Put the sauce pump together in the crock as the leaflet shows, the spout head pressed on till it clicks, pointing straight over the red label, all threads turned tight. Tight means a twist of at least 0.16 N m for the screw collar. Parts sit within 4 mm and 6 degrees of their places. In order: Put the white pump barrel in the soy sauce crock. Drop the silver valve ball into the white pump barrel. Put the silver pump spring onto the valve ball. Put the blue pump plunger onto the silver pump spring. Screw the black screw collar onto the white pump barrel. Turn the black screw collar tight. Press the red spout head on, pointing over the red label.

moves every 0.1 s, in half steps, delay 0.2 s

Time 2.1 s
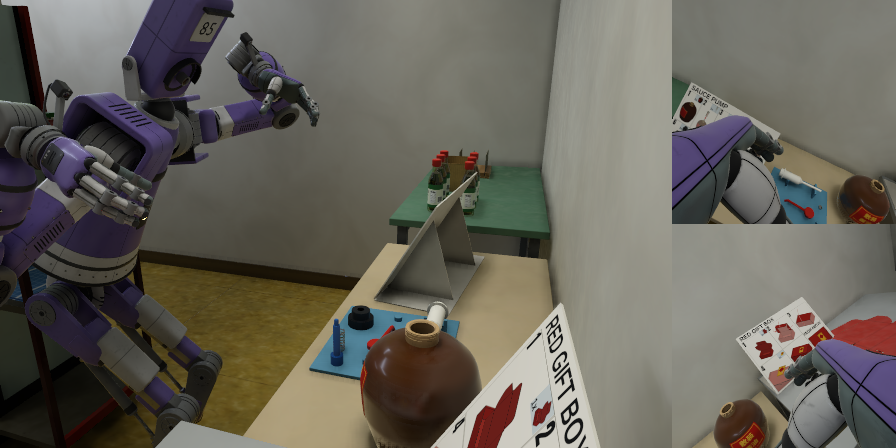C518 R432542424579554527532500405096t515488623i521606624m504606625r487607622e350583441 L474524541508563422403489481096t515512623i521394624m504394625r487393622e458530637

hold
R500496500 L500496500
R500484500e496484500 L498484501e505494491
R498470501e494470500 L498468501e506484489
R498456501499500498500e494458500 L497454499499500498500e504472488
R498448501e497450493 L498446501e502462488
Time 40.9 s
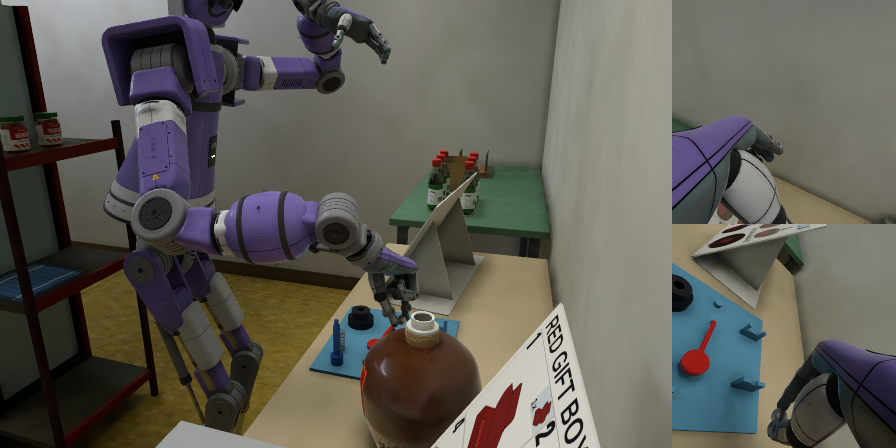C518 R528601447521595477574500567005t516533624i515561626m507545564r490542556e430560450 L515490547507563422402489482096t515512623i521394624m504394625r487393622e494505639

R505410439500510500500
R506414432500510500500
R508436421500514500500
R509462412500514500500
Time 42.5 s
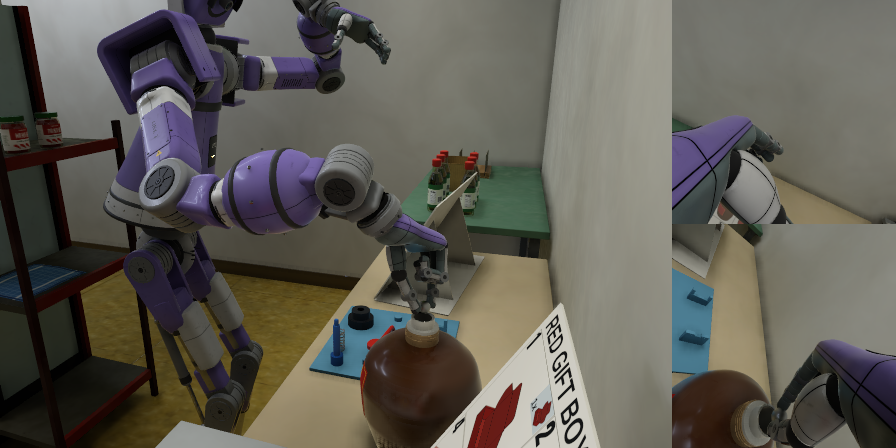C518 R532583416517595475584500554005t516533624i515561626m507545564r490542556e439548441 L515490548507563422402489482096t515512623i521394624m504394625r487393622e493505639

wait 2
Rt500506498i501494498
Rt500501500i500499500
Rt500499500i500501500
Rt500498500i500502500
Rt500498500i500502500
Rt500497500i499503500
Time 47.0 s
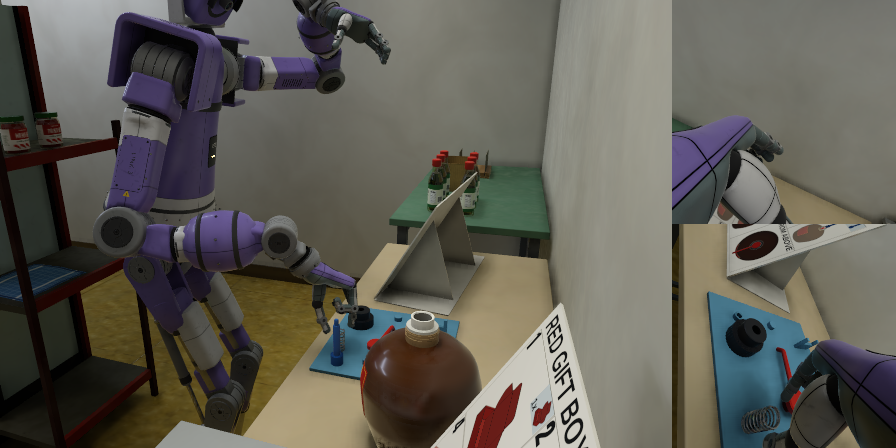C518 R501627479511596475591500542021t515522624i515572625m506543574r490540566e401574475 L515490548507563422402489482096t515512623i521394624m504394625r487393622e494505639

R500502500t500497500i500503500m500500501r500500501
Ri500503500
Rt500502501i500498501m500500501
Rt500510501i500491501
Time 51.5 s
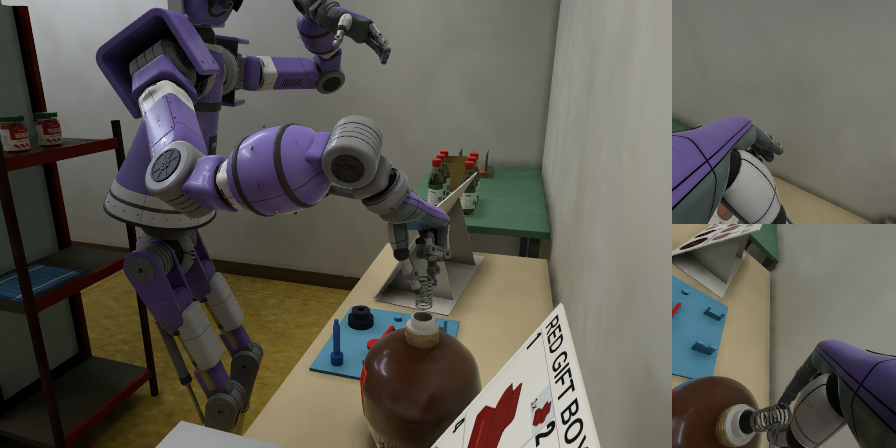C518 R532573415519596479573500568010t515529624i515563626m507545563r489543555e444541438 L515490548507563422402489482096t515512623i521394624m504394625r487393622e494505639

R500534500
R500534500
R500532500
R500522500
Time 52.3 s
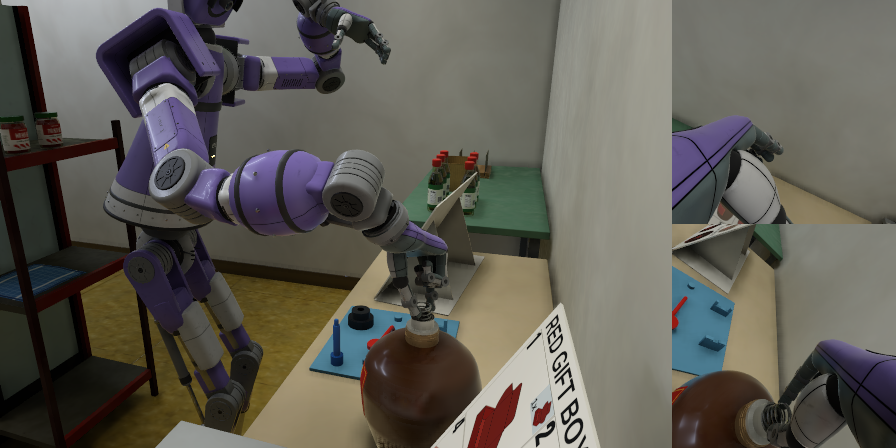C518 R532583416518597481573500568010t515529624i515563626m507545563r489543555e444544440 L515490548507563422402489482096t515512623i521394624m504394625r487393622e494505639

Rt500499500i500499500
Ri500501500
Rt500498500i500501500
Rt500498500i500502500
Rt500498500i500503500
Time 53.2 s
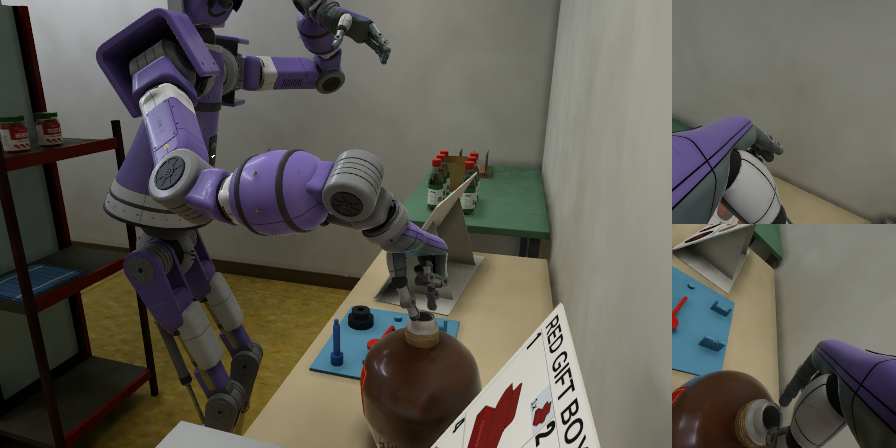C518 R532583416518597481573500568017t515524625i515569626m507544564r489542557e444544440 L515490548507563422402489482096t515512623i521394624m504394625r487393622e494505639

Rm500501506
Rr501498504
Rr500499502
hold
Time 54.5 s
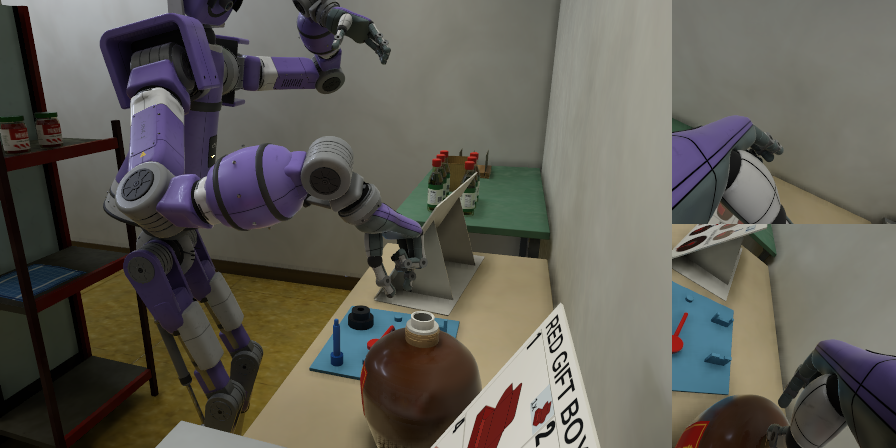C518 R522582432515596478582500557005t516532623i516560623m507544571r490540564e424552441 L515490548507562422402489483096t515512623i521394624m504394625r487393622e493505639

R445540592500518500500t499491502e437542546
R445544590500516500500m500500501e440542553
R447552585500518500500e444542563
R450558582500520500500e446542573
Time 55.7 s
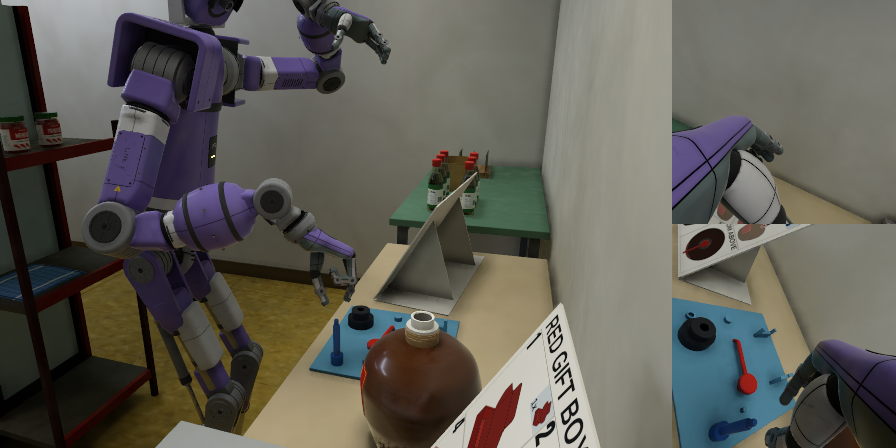C518 R500604467508596474596500529016t515525625i515568625m507543574r490540566e401570466 L515490548507563422402489482096t515512623i521394624m504394625r487393622e494505639

R500544500
R500560500
R500562500t500503500i500499501
R500552500t500504499i500499500
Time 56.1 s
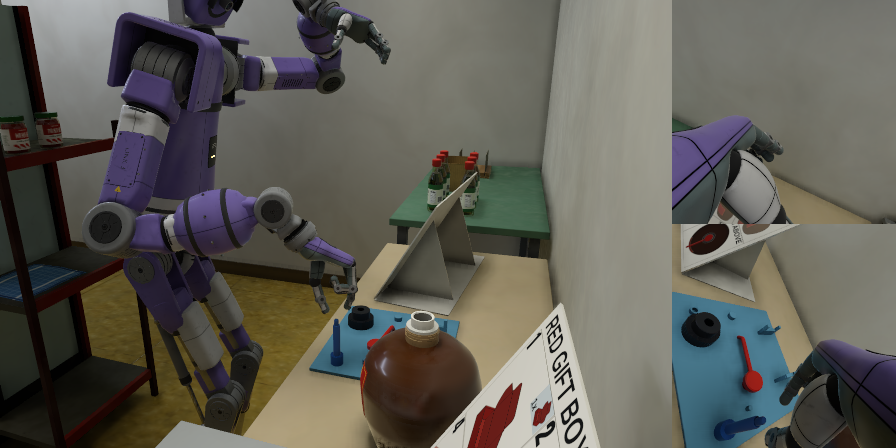C518 R500611467508596474596500529016t515525625i515568625m507543574r490540566e400570468 L515490548507563422402489482096t515512623i521394624m504394625r487393622e494505639

R500536500t500509498i500495499m500500499r500500499
R500520500t500501500i500498500m499500500r500500501
Rt500505499i500494499m500500499r500500499
Rt501508498i501491498m500500497r500500497
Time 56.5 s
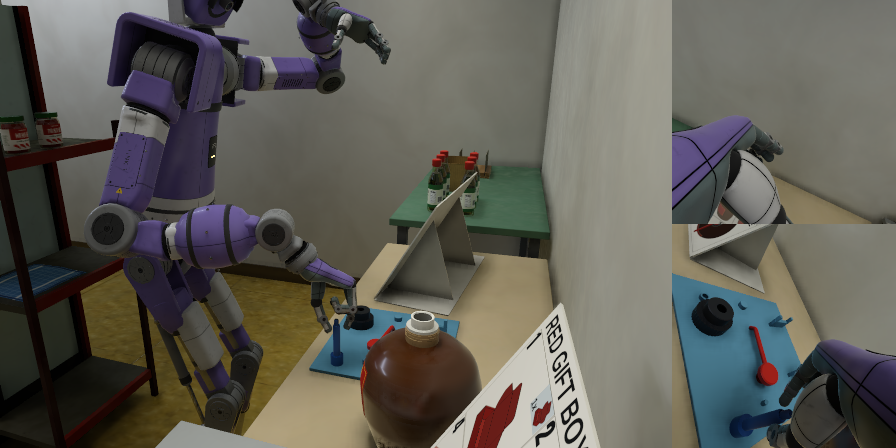C518 R500619467508596474596500529008t515531623i515565625m507543573r490540566e400571470 L515490548507563422402489482096t515512623i521394624m504394625r487393622e494505639

R500500500t500501500i500498500m500500501r499500500
Rt500500501i500499501r500500501
Ri500500501m500500502
Rt501507499i501492498m500500498r500501498
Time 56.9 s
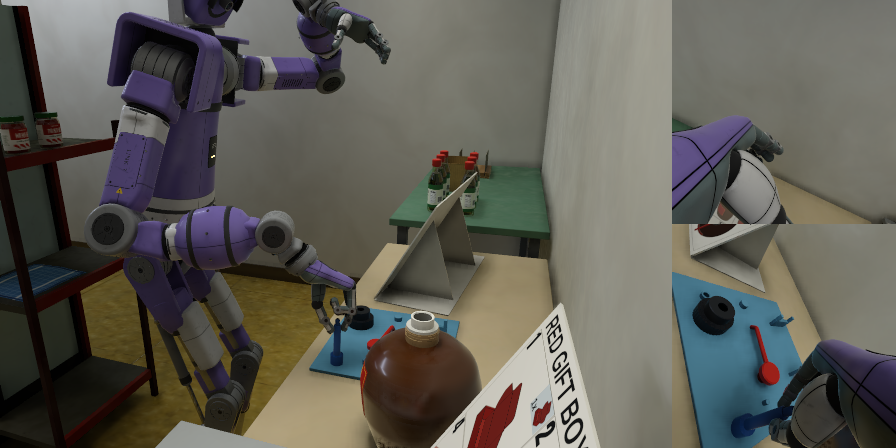C518 R500619467508596474596500529005t515533623i516562625m506543573r490540565e400571470 L515490548507563422402489482096t515512623i521394624m504394625r487393622e494505639

Rt501514496i502486495m500500497r500500497
Rt500499500i500501500m500500501r500500501
Rt500504499i500497499m500500501r500500501
Rt500509497i501491497m500500498r500500499
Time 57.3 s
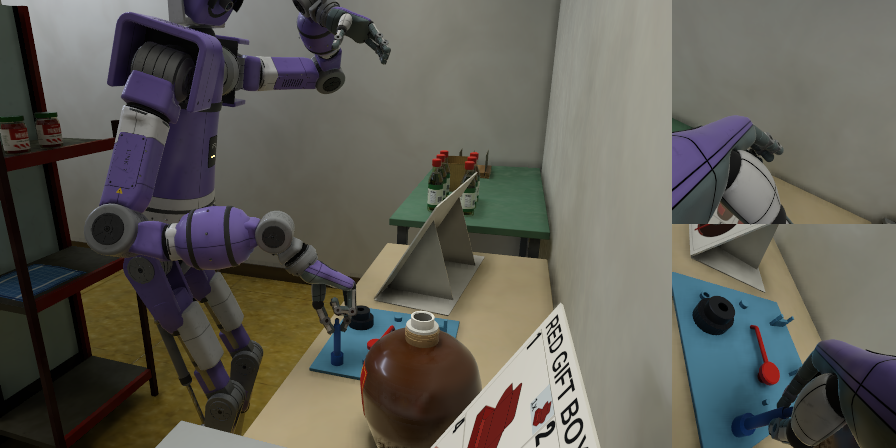C518 R500619467508596474596500529003t515534624i516560625m506543573r490540565e400571470 L515490548507563422402489482096t515512623i521394624m504394625r487393622e494505639

Rt501513496i502487496r500500497
Ri502488496m500500497r500500497
Rm500500497r500500497
Rm500500497r500500497
Rm500500497
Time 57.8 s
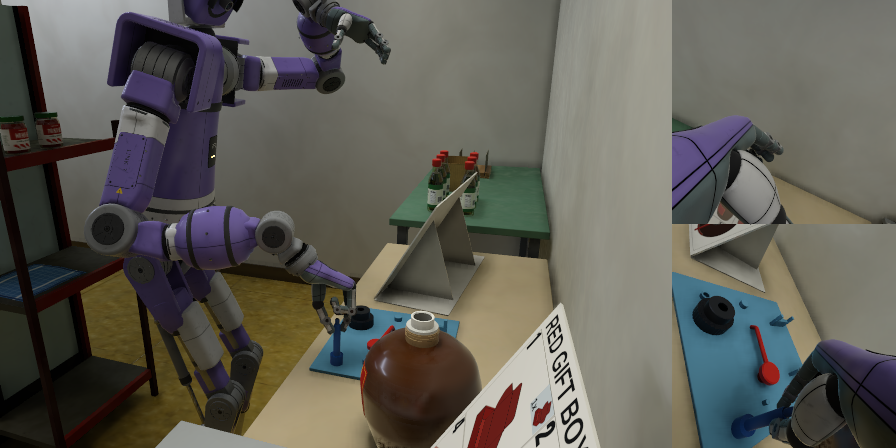C518 R500619467508596474596500529001t515535624i516559625m507543570r490541562e400571470 L515490548507563422402489482096t515512623i521394624m504394625r487393622e494505639

R500496500m500500497r500501497
R500474500
R501448497m500500497r500501497
R508426484500492500500
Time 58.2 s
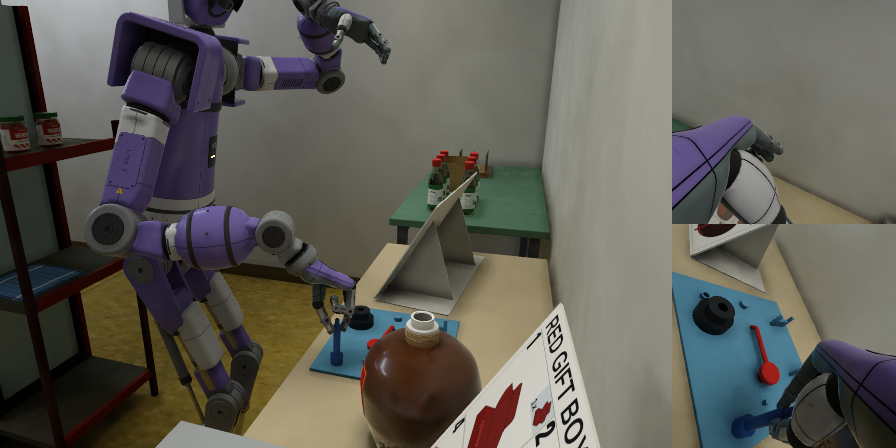C518 R500619467508596474596500529001t515535624i516559625m507544566r490541559e400571469 L515490548507563422402489482096t515512623i521394624m504394625r487393622e494505639

R519414468500486500500
R530410453500484500500m500501498r500501499e539466432
R534414447500484500500e545464436
R536412441500484500500e546458435
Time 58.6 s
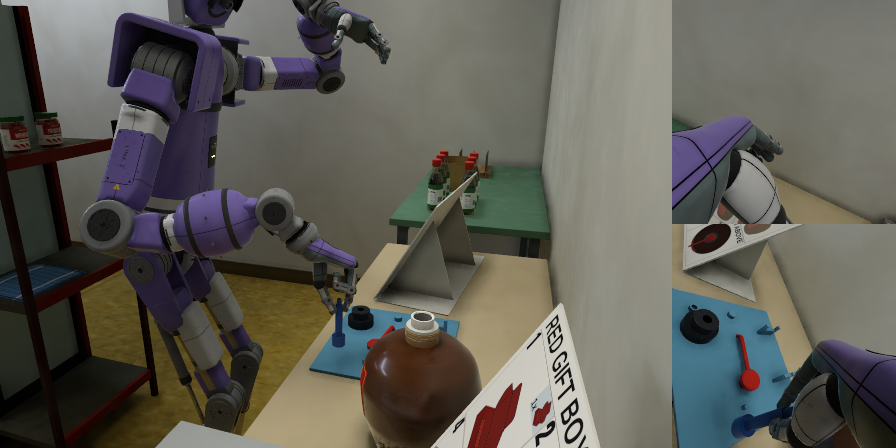C518 R503603462510596474594500535001t515535624i516559625m507544564r490542556e404566458 L515490548507562422402489482096t515512623i521394624m504394625r487393622e494505639

R536414441500484500500e549454436
R538412441500486500500e551452442
R535414440501486502500e552452448
R538414436500486500500
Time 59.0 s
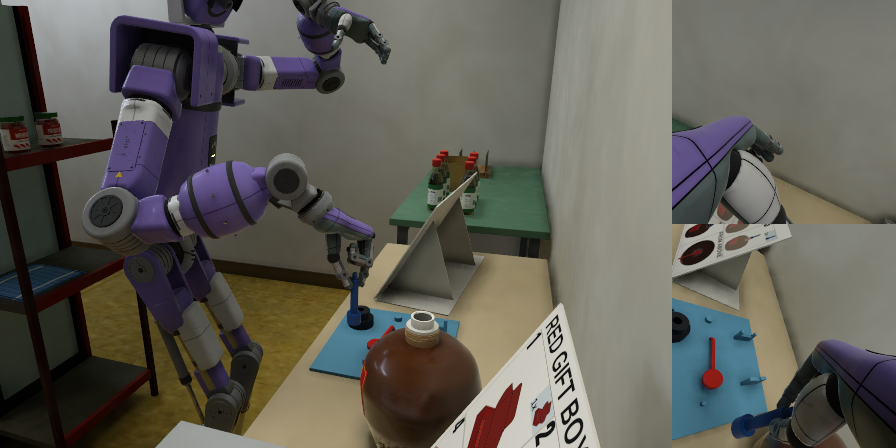C518 R510586451513596475589500545002t515535624i516559625m507545562r490543556e414557446 L515490548507563422402489482096t515512623i521394624m504394625r487393622e493505639

R540420435502486499500
R543428432502482499500
R546438424500478500500
R551464416500480500500
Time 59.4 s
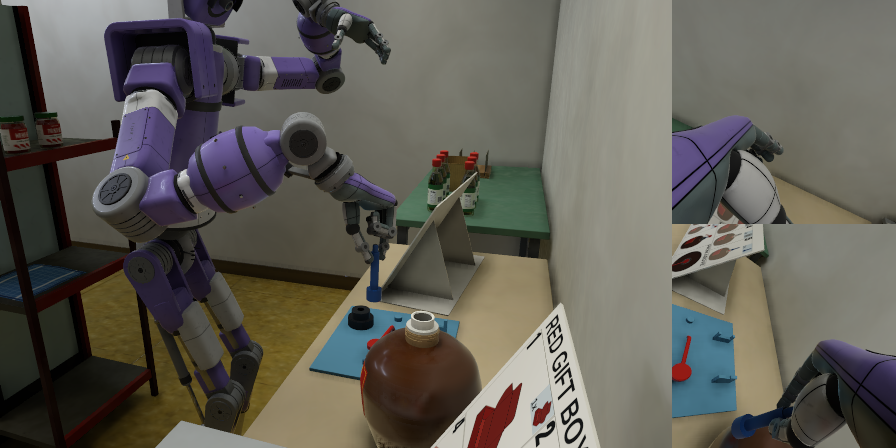C518 R518569438515596478584500554002t515535624i516559625m507545562r490543556e426546437 L515490548507563422402489482096t515512623i521394624m504394625r487393622e494505639

R553488415500482500500
R545502427499486498500
R534508447499490498500
R516508472
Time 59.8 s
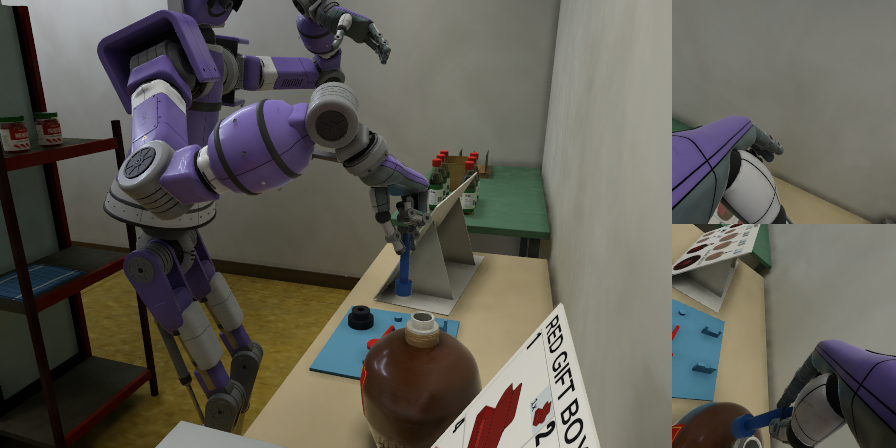C518 R529562421518596480575500566002t515535624i516559625m507545562r490543556e440537435 L515490548507563422402489482096t515512623i521394624m504394625r487393622e494505639

hold
hold
hold
R501514497502500499500
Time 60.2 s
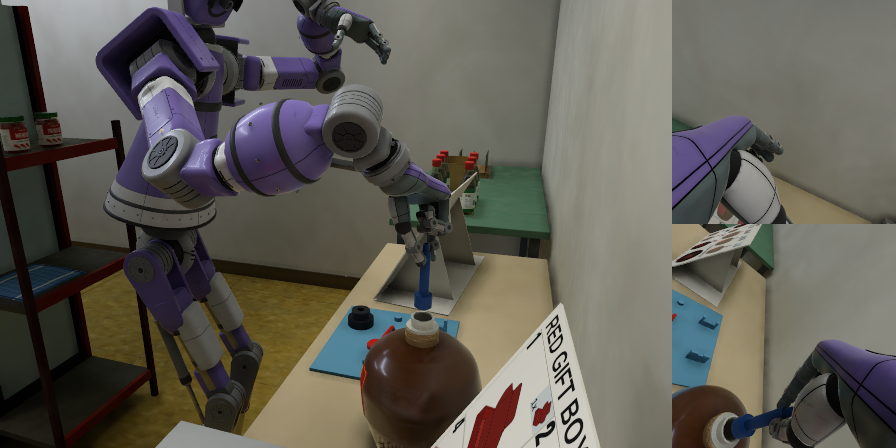C518 R532563416519596481573499568002t515535624i516559625m507545562r490543556e444536435 L515490548507563422402489482096t515512623i521394624m504394625r487393622e494505639

R501526497505500496500
R499534498
R497534499502500499500
R500540500
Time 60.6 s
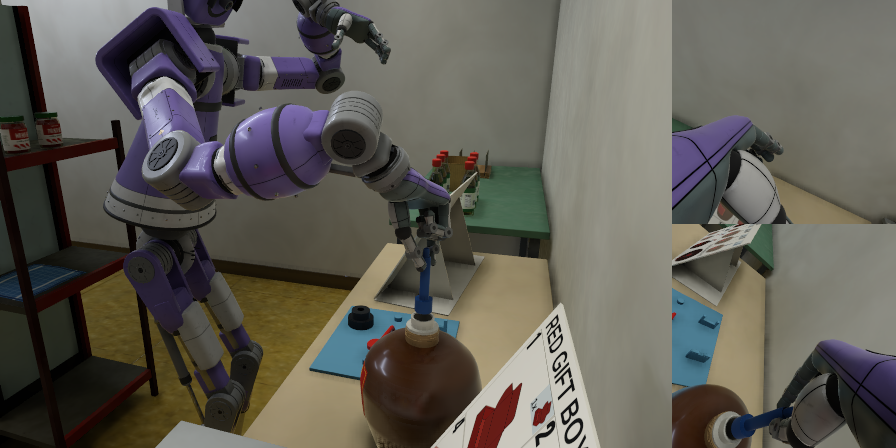C518 R532567416520596483573497568002t515535624i516559625m507545562r490543556e443538436 L515490548507563422402489482096t515512623i521394624m504394625r487393622e494505639

R500548500
R500544500
R500534500
R500516500t503513496r500501500
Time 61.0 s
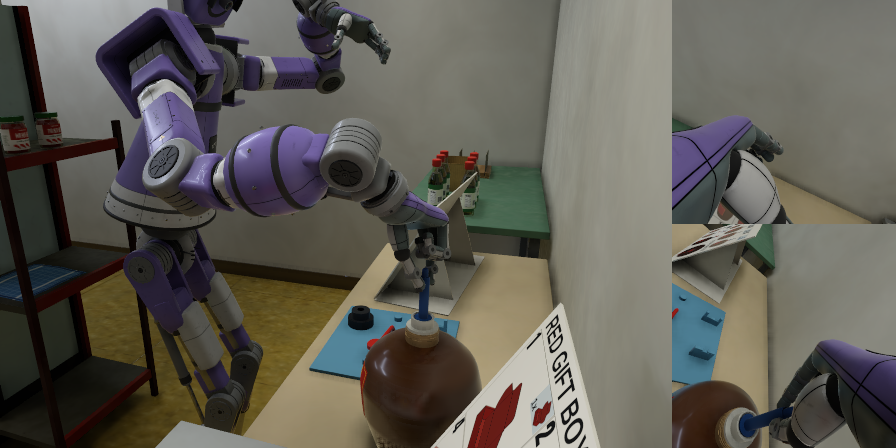C518 R532575416520597483573497568002t515535624i516559625m507545562r490543556e443541438 L515490548507563422402489482096t515512623i521394624m504394625r487393622e494505639

hold
hold
hold
Rt501506498i501495498
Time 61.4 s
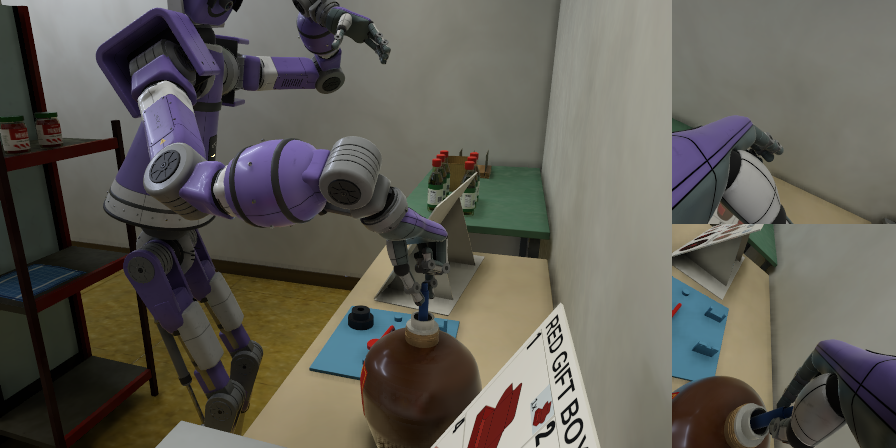C518 R532578416520596483573497568002t515535624i516559625m507545562r490544556e443541438 L515490548507563422402489482096t515512623i521394624m504394625r487393622e493505639

Rt499500500i500499500
R500502500t500499500i500501500
Rt500498500i500501500
Rt501498500i500502500
Rt501497500i500503500
Rt500497500i499503500
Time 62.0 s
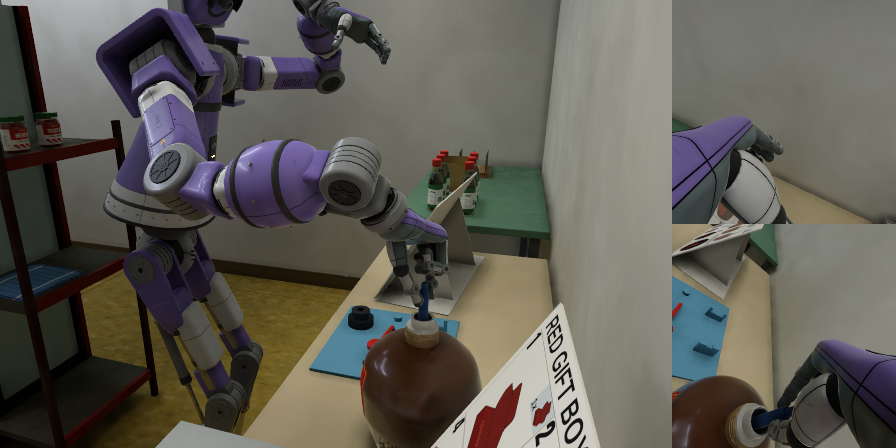C518 R532579416520597483573497568006t515532624i516561625m507545562r490544556e443541438 L515490548507563422402489482096t515512623i521394624m504394625r487393622e494505639

Rt500496500i500503500m500499504r500498504
Ri500503500r500497506
Rt500497500m500499508r500497507
Rm500500505r500499506
R500498500r500500504
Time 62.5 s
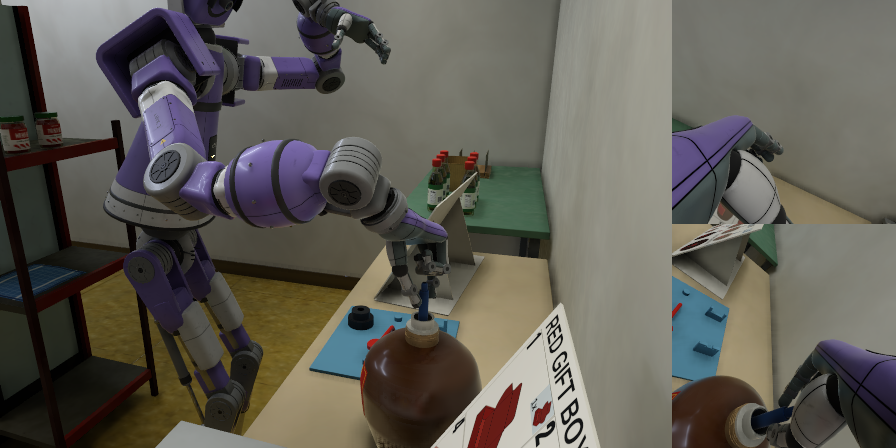C518 R532578416520597483573497568011t515528624i516565625m507544566r490541560e443541438 L515490548507563422402489482096t515512623i521394624m504394625r487393622e494505639

Rm499500502r500500503
R500498500m499500502
R500486500
R500462500i499501501m500500502
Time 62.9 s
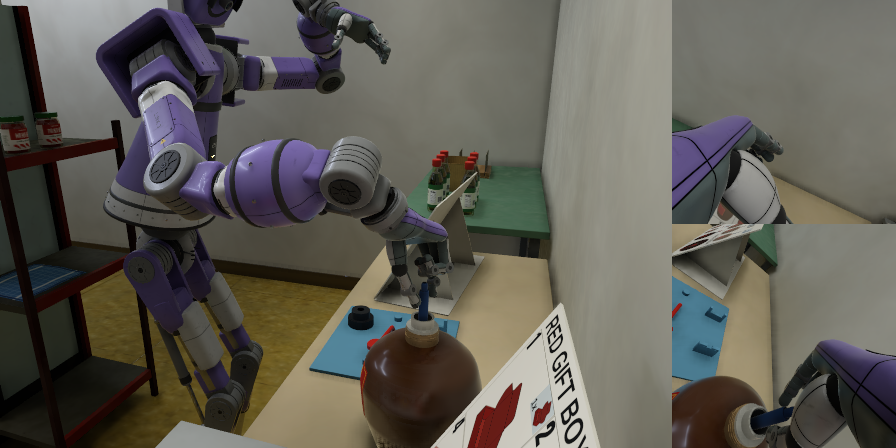C518 R532578416520597483573497568013t515527624i516566625m506543571r490540565e443541438 L515490548507563422402489482096t515512623i521394624m504394625r487393622e494505639

R500446500m500500502
R500444500m500500502
R500460500
hold
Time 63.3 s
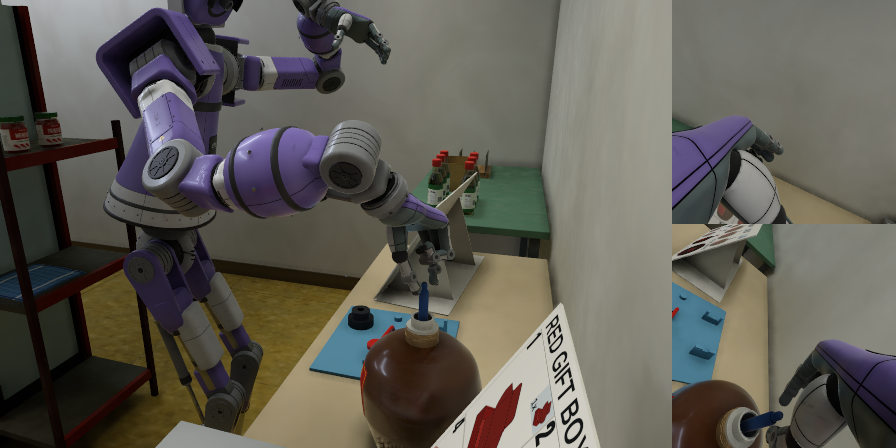C518 R532570416520596483573497568013t515527624i515568626m506543573r490540566e443538436 L515490548507563422402489482096t515512623i521394624m504394625r487393622e494505639

hold
R500500500
hold
Rt500499501i500501500m500500501
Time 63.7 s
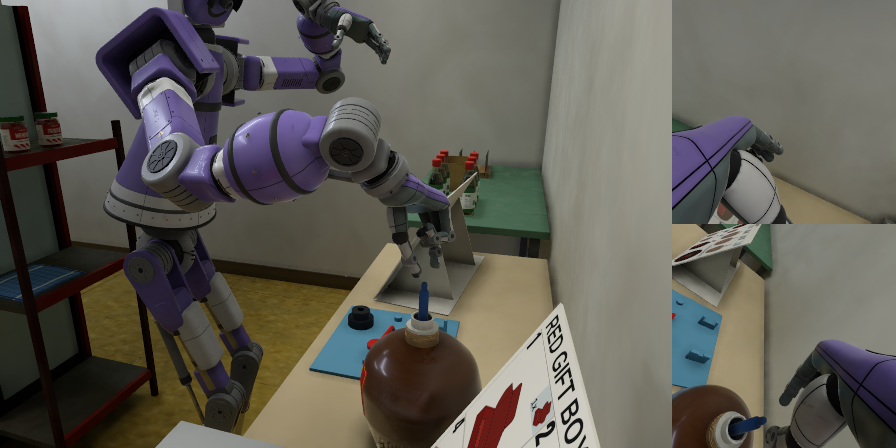C518 R532566416520596483573497568013t515527624i515568626m506543574r490540566e443537436 L515490548507563422402489482096t515512623i521394624m504394625r487393622e494505639

Rt499491502i500511501m500501511
Rt499477502i503524501m499515535
Rt500467499i506532499m499537547
Rt501469497i506525498m499554539
Ri506516497m501546518
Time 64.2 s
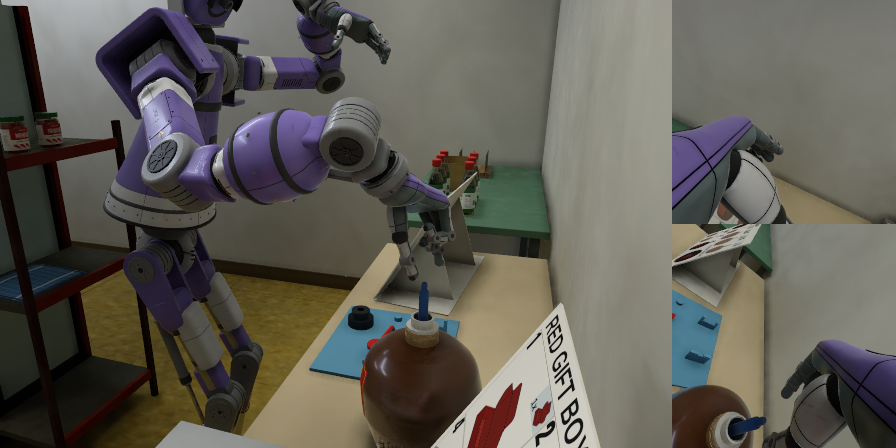C518 R532566416520596483573497568050t514507626i517590627m505555607r490540566e443537436 L515490548507563422402489482096t515512623i521394624m504394625r487393622e494505639

Rm501531503
hold
Rm501507500
hold
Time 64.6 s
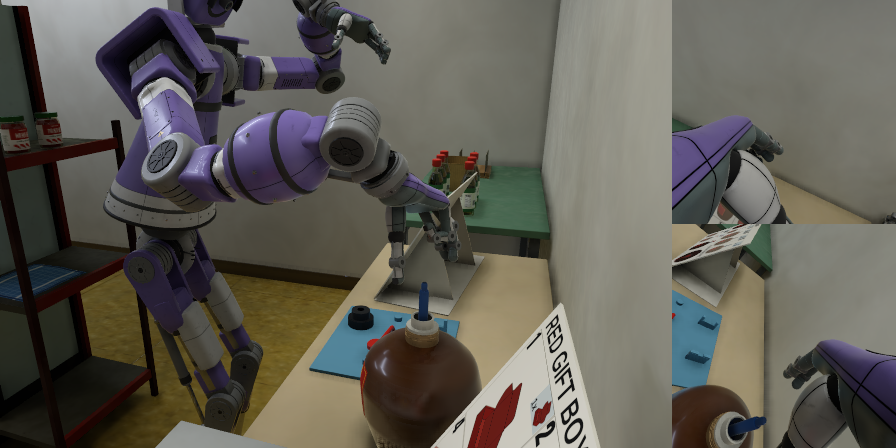C518 R532566416520596483573497568096t515488623i523606624m506604625r490540566e443537436 L515490548507563422402489482096t515512623i521394624m504394625r487393622e494505639

hold
hold
R496508526503498501500t500510502i500495501m500494500
R489518557503494503500t500516502i500489501m500489500
R483526583504492505500t500516501i500488501m500489500
